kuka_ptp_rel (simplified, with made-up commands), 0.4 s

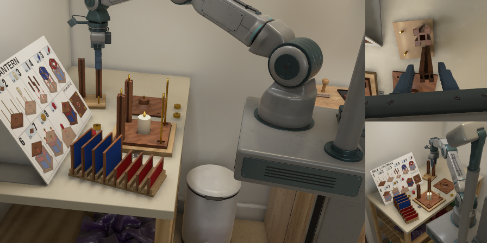R joints 24 63 5 48 -5 69 -40, 707 -261 142, 0 0 -100, 35 -94 0, 43. Torso joints 549. Base. Camera 171 1045 619, 14 -89 -44, -98 -20 8

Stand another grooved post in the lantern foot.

PTP_REL {A1 -0.01, A2 0.05, A3 0.00, A4 -0.06, A5 -0.01, A6 0.03, A7 -0.04}
GRIP(0.4)
